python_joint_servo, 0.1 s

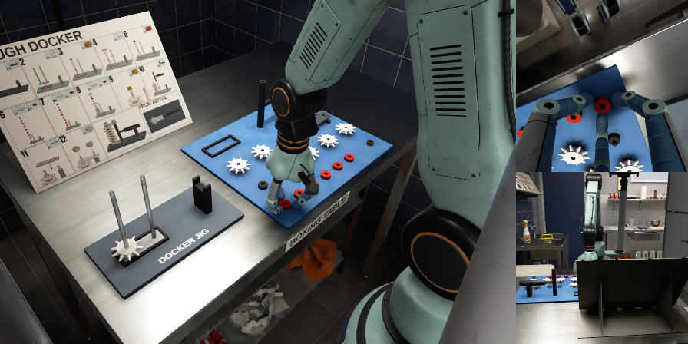R joints 14 11 137 4 25 -48, 299 -78 24, 0 -1 -100, 85 52 0, 30, tips 0 -23 146, 20 12 145, -19 11 146. Torso joints 283. Base. Camera -13 423 598, 47 -60 -65, -76 -64 4
arm.servo_j([0.239, 0.191, 2.394, 0.062, 0.430, -0.843])
arm.gripper.move(0.030)
arm.move_thumb(0.000, -0.023, 0.146)
arm.move_index(0.020, 0.012, 0.145)
arm.move_middle(-0.019, 0.011, 0.146)
torso.move(0.283)
base.move(0.000, 0.000, 0.000)

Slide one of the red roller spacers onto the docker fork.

arm.servo_j([0.239, 0.195, 2.393, 0.062, 0.428, -0.843])
arm.gripper.move(0.014)
arm.move_thumb(0.000, -0.013, 0.147)
arm.move_index(0.012, 0.007, 0.146)
arm.move_middle(-0.011, 0.006, 0.147)
